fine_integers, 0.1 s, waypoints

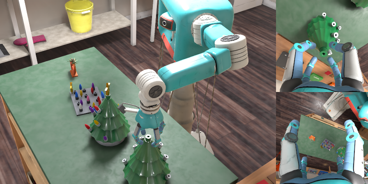R 340 -120 489, 0 0 -100, 1 100 0, 126, tips 0 -73 123, 72 0 123, 0 72 123, -72 0 123. L 355 663 208, -1 1 -100, 35 -94 -1, 45, tips 0 31 123, 28 0 123, 0 -28 123, -30 0 123. Base. Camera 535 1375 970, -15 -77 -62, -98 19 1
34005,-11965,48924,-171,-31400,-16,12610,0,-7255,12322,7237,0,12328,0,7237,12328,-7237,0,12328,35499,66331,20752,-30835,-5571,151,4539,0,3109,12308,2838,0,12259,0,-2770,12285,-2958,0,12299,0,0,0

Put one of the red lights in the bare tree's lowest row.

33993,-12032,49004,-26,-31410,-2,12610,0,-7253,12323,7235,0,12329,0,7235,12329,-7235,0,12329,35491,66336,20735,-30914,-5574,184,4735,0,3046,12336,3081,0,12273,0,-3009,12293,-3100,0,12279,2,0,1
